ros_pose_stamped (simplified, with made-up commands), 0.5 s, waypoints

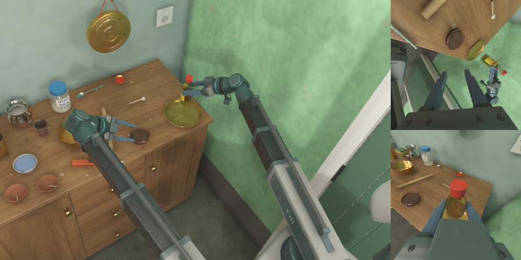R 798 -403 957, 78 28 -55, 34 -94 0, 49. L 773 -90 939, -21 -75 -63, 58 -62 53, 44. Camera 100 436 2039, 37 -51 -78, -70 -71 13
right_pose: {position: {x: 0.7975, y: -0.4034, z: 0.9571}, orientation: {x: -0.868, y: -0.153, z: -0.465, w: 0.081}}
right_gripper: {position: 0.0487}
left_pose: {position: {x: 0.7728, y: -0.0896, z: 0.9387}, orientation: {x: 0.871, y: 0.238, z: -0.222, w: 0.367}}
left_gripper: {position: 0.0436}

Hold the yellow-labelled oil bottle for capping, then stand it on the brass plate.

right_pose: {position: {x: 0.7974, y: -0.4036, z: 0.9013}, orientation: {x: -0.865, y: -0.152, z: -0.472, w: 0.082}}
right_gripper: {position: 0.0442}
left_pose: {position: {x: 0.7727, y: -0.0900, z: 0.8832}, orientation: {x: 0.868, y: 0.237, z: -0.226, w: 0.373}}
